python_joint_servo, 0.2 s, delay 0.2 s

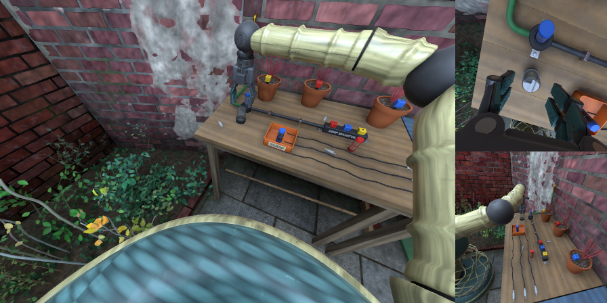R joints 110 6 83 83 109 88 -105, 714 218 116, 1 0 -100, 2 -100 0, 70. Torso joints 453. Camera 122 31 479, 60 26 -76, 40 -92 0
arm.servo_j([1.913, 0.104, 1.455, 1.456, 1.910, 1.532, -1.834])
arm.gripper.move(0.070)
torso.move(0.453)

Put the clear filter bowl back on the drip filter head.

arm.servo_j([1.907, 0.106, 1.456, 1.459, 1.913, 1.532, -1.838])
